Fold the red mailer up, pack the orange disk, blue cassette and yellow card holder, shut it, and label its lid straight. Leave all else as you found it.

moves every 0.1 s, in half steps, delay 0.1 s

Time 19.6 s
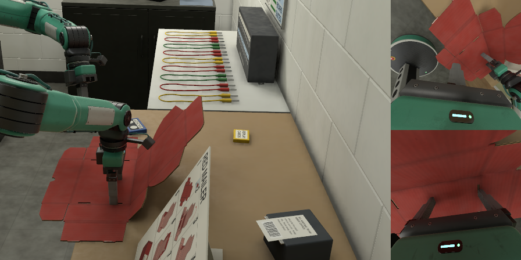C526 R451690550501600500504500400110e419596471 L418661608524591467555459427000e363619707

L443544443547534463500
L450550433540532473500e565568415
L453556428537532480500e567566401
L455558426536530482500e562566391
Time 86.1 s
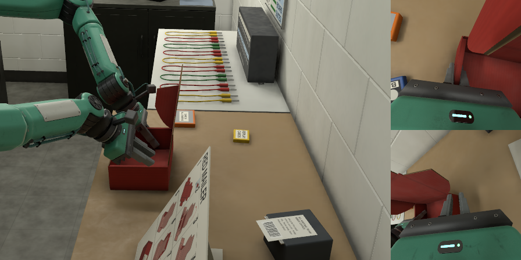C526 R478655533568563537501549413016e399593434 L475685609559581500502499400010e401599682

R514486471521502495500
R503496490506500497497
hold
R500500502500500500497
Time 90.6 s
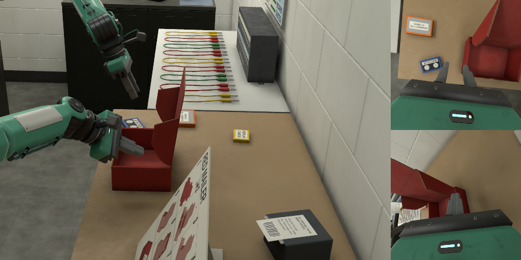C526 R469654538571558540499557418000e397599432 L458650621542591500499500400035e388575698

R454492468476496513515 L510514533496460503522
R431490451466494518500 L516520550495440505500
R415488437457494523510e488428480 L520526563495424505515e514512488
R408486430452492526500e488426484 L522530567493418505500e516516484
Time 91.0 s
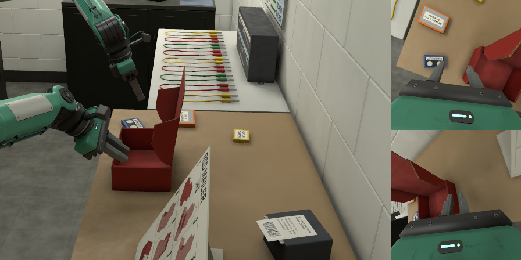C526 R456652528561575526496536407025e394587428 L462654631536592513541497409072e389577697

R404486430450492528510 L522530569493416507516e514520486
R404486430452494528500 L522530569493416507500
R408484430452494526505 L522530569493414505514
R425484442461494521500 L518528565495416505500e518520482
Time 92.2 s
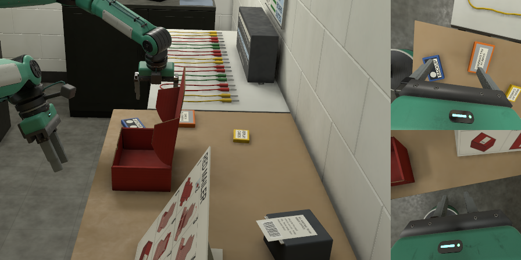C526 R428647507538592487501486401040e391572425 L471667658499597526600500505110e395585691

B508505500
B520513501
B532521501
B540526501
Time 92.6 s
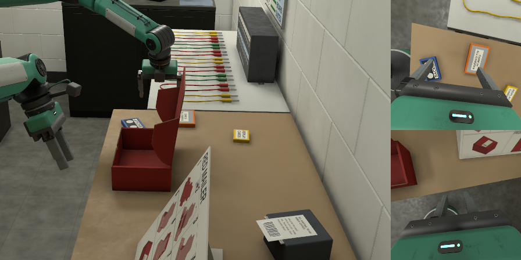C526 R435647512538592488501486401040e399572431 L477666663499597526600500504110e403586696

B541527501
B537525501
B527518501
B514509501
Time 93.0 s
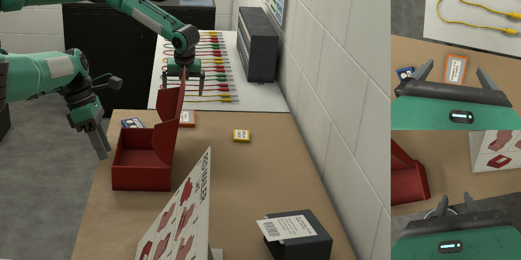C526 R453647525537592487502485401040e415572442 L494668676498597525600500505110e417585708

hold
hold
hold
hold
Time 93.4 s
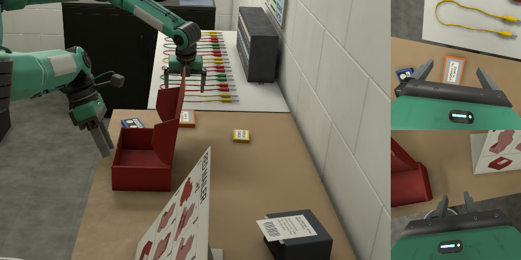C526 R452647524538592488502486401040e415572443 L493666675499597526600500505110e418585709

hold
hold
hold
hold
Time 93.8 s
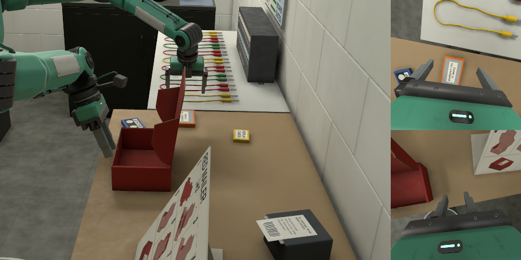C526 R453647525538592488502486401040e416572443 L494667676499597526600500505110e418585709

hold
L498516482
L499532462
L500538454
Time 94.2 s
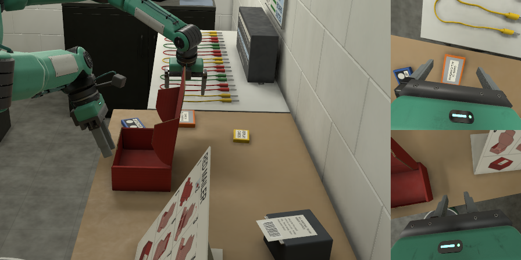C526 R453647525538592488502486401040e416572443 L494671672499597526600500505110e420588706

L499532458
L497520473
hold
hold
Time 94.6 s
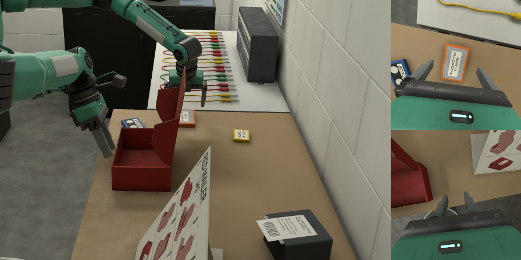C526 R453647524538592488502486401040e416572443 L494676666499597526600500505110e423590703

hold
L496514499500502500500
L496530501
L496538501e508516487
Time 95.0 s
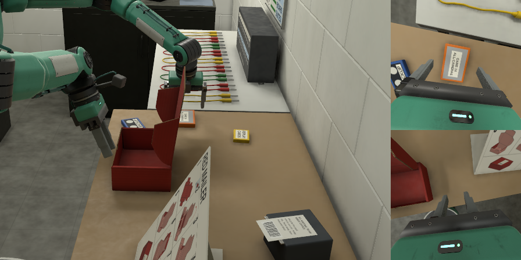C526 R453647525538592488502486401040e416572443 L494679666499597526600500504110e423592702

L498538502
L498536502
L496534501500502500500
L496518501
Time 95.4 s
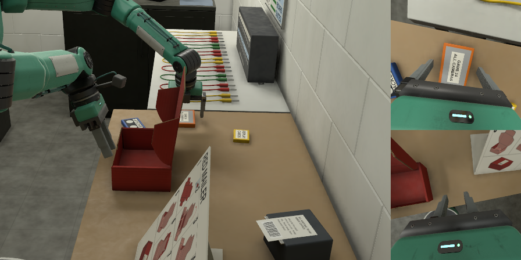C526 R453647525538592488502486401040e416572443 L494688666499597526600500504110e424596701

hold
L498498500
L498498500500500498497
hold
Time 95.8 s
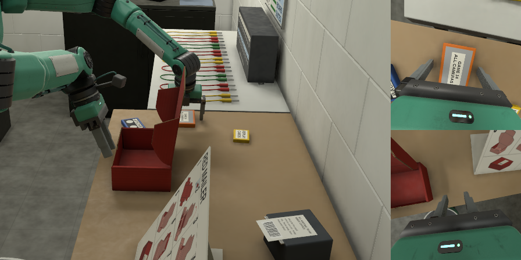C526 R453647525538592488502486401040e416572443 L494689666499597526600500503108e423596701

L498498500500500500497
hold
L498498500500500500497
hold
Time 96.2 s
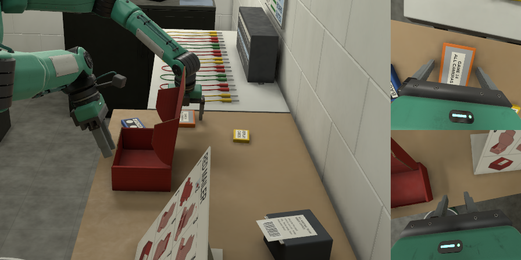C526 R453647525538592488502486401040e416572443 L494689666499597526600500503102e423596701

L498498500500500500497
hold
L498498500500500500497
hold
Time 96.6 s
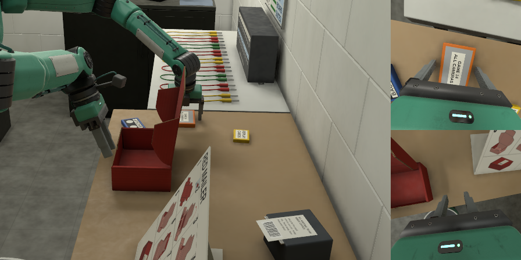C526 R453647525538592488502486401040e416572443 L494689666499597526600500503096e424596700

L498498500500500500497
hold
L498498500500500500497
hold
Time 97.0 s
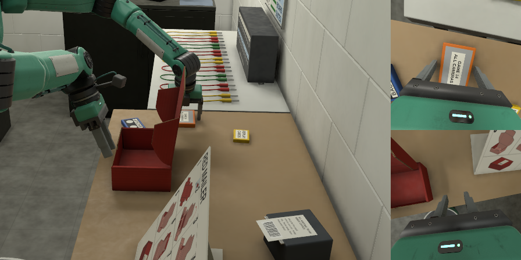C526 R453647525538592488502486401040e416572443 L494689666499597526600500503090e424596700

L498498500500500500497
hold
L498498502500500500497
hold
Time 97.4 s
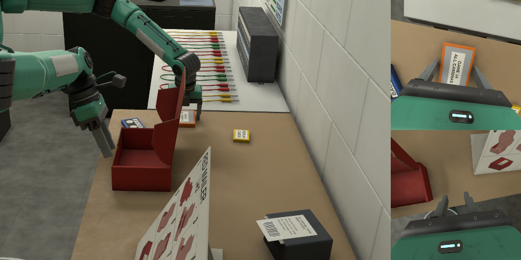C526 R453647525538592488502486401040e416572443 L494689666499597526600500503084e424596700

L498498500500500498497
hold
L498498500500500500497
hold
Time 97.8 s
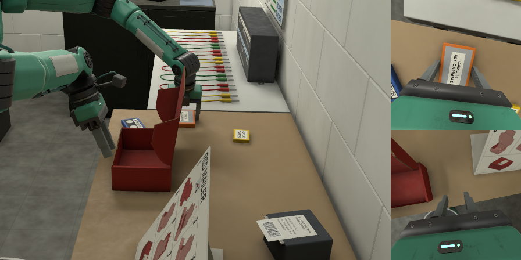C526 R453647525538592488502486401040e416572443 L494689666499597526600500503078e423596700

L498498500500500500497
hold
L498498500500500500497
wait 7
L498494500
L498478500
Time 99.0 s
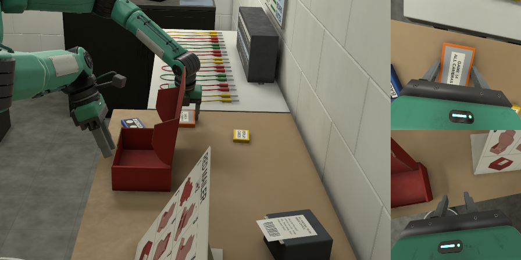C526 R453647525538592488502486401040e416572443 L494689666499597526600500503076e424596700

L498458502
L496442501
L498432500e499468508
L498436498e499468506
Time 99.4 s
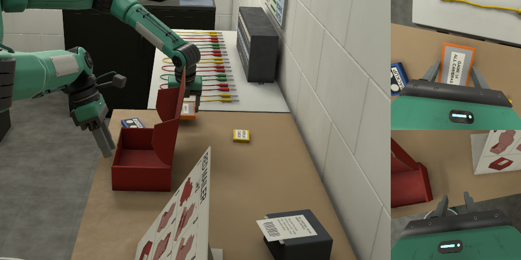C526 R453647525538592488502486401040e416572443 L494677667499597526600500503076e422591703

L498452500e500478502
L498472500
L498490500
hold
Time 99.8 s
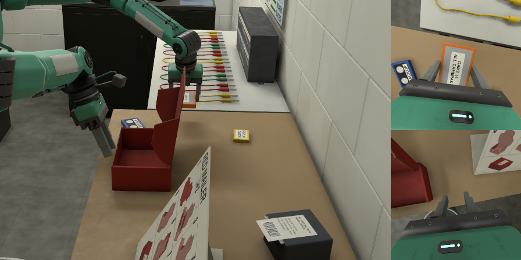C526 R453647525538592488502486401040e416572443 L494671666499597526600500503076e422588704

hold
L498470500500502500500
L498438500500504500500
L498408500500504500500
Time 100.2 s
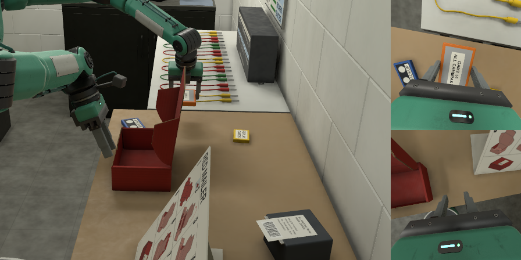C526 R453647525538592488502486401040e416572443 L494665667499597526600500502076e421585705

L498392500500506500500e493450507
L498380500500508500500e493444505
L498380500500508500500e494450503
L500380498500508500500e494450499
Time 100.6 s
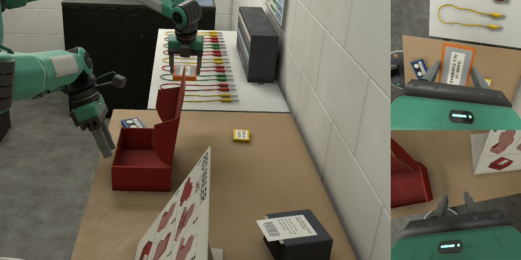C526 R453647525538592488502486401040e416572443 L494640666501597526600500496076e418574708

L498382500502508500500e497454496
L497382496502508500500e497456494
L495384489500512500500e497450490
L486396466500524500500
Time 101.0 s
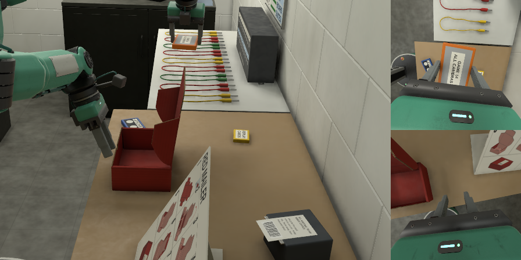C526 R453647525538592488502486401040e416572443 L494615665503597526599500489076e416563707

L476412438500538500500
L467444411500548500500
L463476396500554500500e517484474
L460492390500556500500e520486470
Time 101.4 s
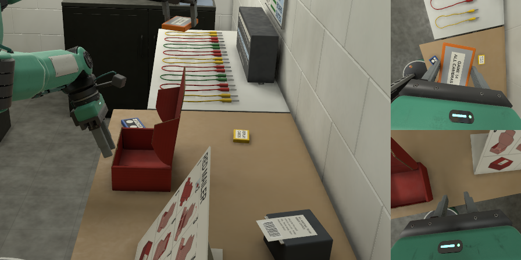C526 R453647525538592488502486401040e416572443 L487602648512597523589500455076e418557704

L458496388500556502500e525490465
L458498388500558502500e527496461
L458498388500558500500e530498457
L458498390500556500500e530496454
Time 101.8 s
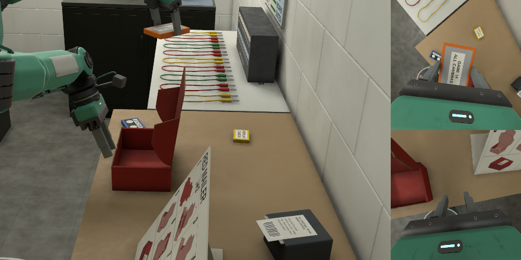C526 R453647524538592488502486401040e416572443 L479602623521596517562500421076e423555696

L456500389500556500500e531496450
L458512392500556502500e533506448
L461526396498554502500e533514448
L468558417498544500500e529528459
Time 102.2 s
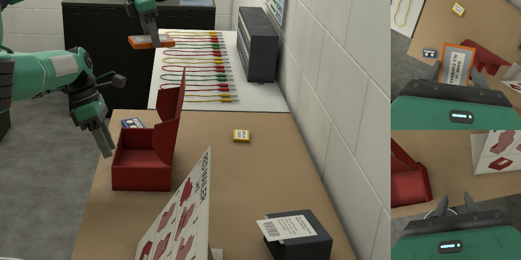C526 R453647524538592488502486401040e416572443 L470605598525597506523500403076e430555684

L477588447500532500500e526544473
L485606474500520500500e522560487
L495612495498508500500e514562498
L498616502498504500500e510562501
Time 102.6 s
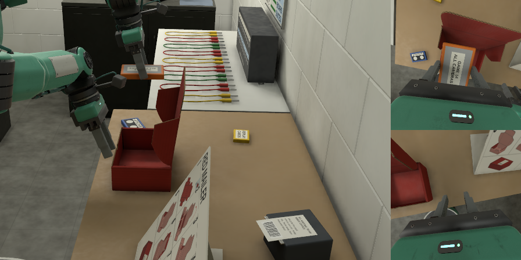C526 R453647524538592488502486401040e416572443 L467627591526597502507500400076e434566681

L498616504500504500500e511566495
L496612501500504500500e508564497
L496608501498504500500e507562493
L496590501500504500500e505554495
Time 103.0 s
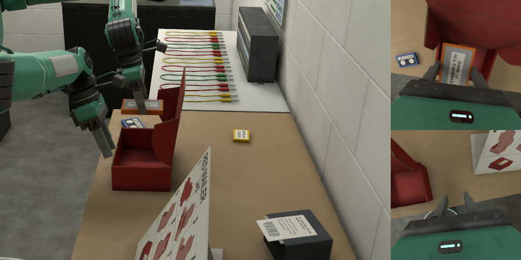C526 R453647524538592488502486401040e416572443 L467653591526597501504500400076e436580680

L498564502500504500500e503536492
L498534502
hold
hold
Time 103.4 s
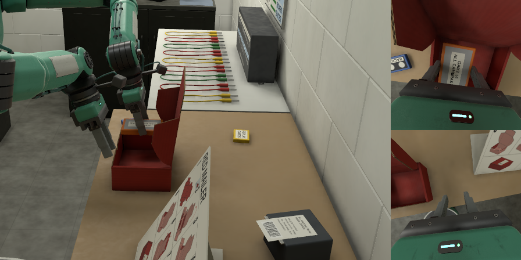C526 R453647524538592488502486401040e416572443 L467662591526597501502500400076e437585679

hold
hold
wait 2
L499496504
hold
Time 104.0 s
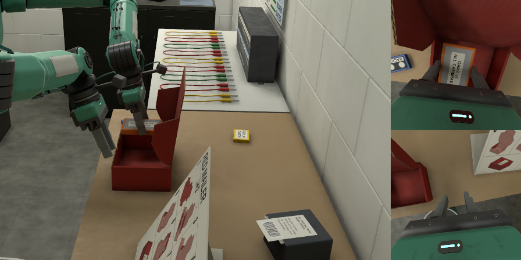C526 R453647524538592488502486401040e416572443 L467662591526597501502500400076e437585679

L498498502
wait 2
L500522500
L504550499
L506570501
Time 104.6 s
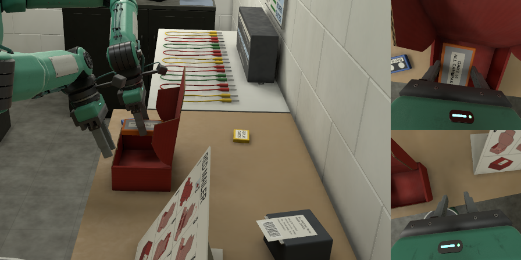C526 R453647524538592488502486401040e416572443 L468666591526597501502500400076e437588678

L508578501e502542486
L506568501
L504554501
L502538502
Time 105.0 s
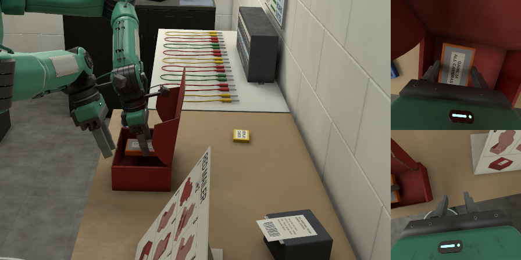C526 R453647524538592488502486401040e416572443 L470682590526597501502500400076e437597675

L498526502
L498512502
hold
hold
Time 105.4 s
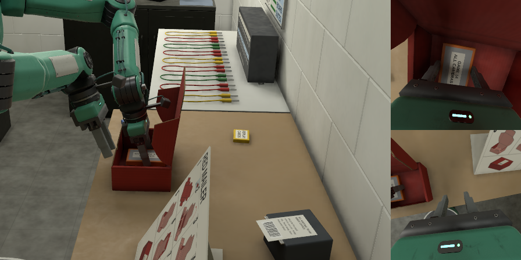C526 R453647524538592488502486401040e416572443 L470687591526597501502500400076e437599675

L498498502500500500512
hold
hold
hold
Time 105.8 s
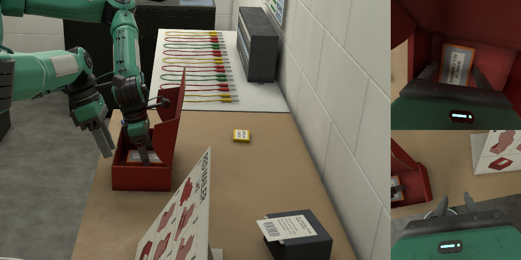C526 R453647524538592488502486401040e416572443 L470687591526597501502500400088e437599675

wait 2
L498494500
L498468500
L496440501e503464506
L486416502e502448512
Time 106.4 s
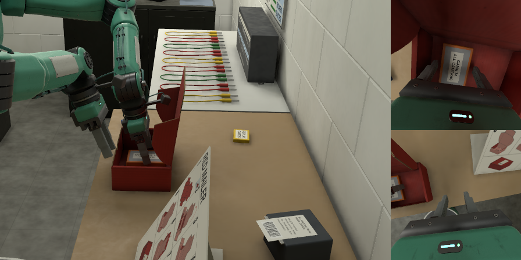C526 R453647524538592488502486401040e416572443 L470681591526597501502500400088e437595676

L474406501e500448514
L464418501e496458516
L460440501e496472514
L474468501e499482504
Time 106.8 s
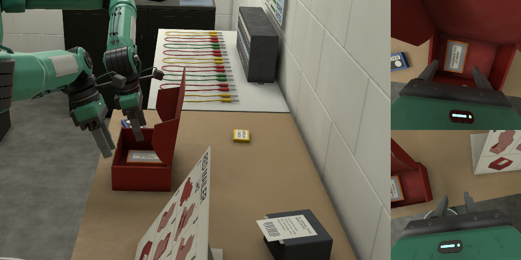C526 R453647524538592488502486401040e416571443 L463663590526597501502500400088e437585679

hold
L500494500
L498498502
R500500500 L498494504500502500500
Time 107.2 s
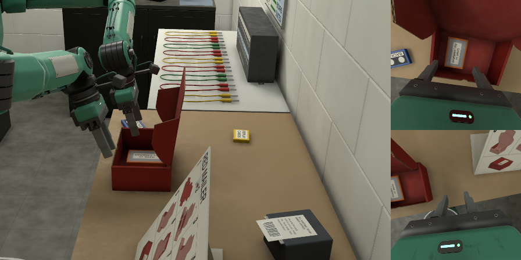C526 R453647524538592488502486401040e416572443 L462662590526597501502500400088e437585679

R509508489508500501500 L497472506500514500500
R521516477516500504500 L496452516498530500503
R526520471518500504500 L489460553498544500500
R524520473518500504500 L483482597500556500500e437482613
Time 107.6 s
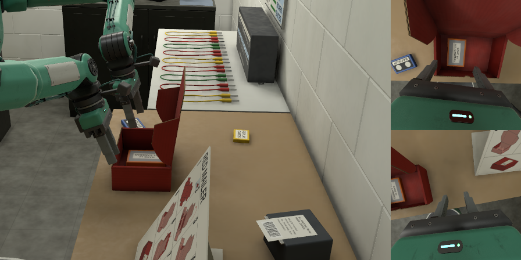C526 R457651520535593496502495400040e409575437 L461655595526597495481500402091e432580688

R514510488 L483496619500560500500e419488623
L482498621500560502500e410490617
R500498502 L480500620500560502500
L481500616500560500504
